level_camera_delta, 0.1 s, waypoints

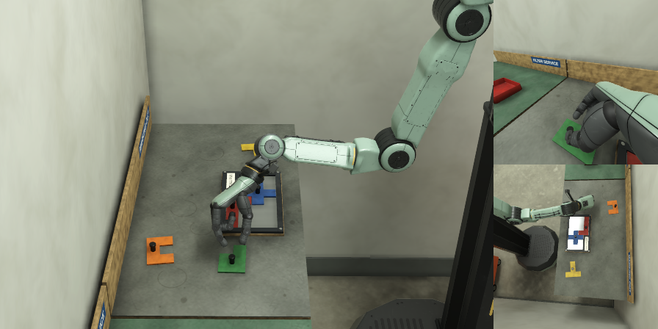R -36 1275 1509, 10 81 -58, -98 0 -18, 15, tips 19 32 148, 21 81 150, 8 52 90, -13 48 80. Camera 1344, 0 57 82, 100 0 0

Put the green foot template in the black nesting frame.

R496513487500496500499t500500500i500500500m500500500r500500499
